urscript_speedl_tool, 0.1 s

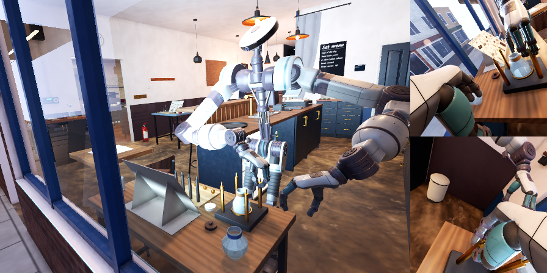R 232 458 953, 3 100 -3, 65 -4 -76, 5, tips 20 44 153, 34 71 154, 9 69 153. L 312 446 709, -26 96 6, 95 26 -19, 68, tips 21 -14 153, 34 -102 155, 9 -102 154. Base. Camera 1338, -1 22 98, 100 6 0

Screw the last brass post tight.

speedl(in_tool([0.000, 0.000, 0.000, -0.01, -0.08, 1.76]), a=5) # right
rq_move(255) # right
set_thumb([0.000, 0.000, 0.000]) # right
set_index([0.000, 0.000, 0.000]) # right
set_middle([0.000, 0.000, 0.000]) # right
speedl(in_tool([0.000, 0.000, 0.000, 0.00, 0.00, 0.00]), a=5) # left
rq_move(109) # left
set_thumb([0.000, 0.000, 0.000]) # left
set_index([0.000, 0.000, 0.000]) # left
set_middle([0.000, 0.000, 0.000]) # left
set_base([0.000, 0.000, 0.00])
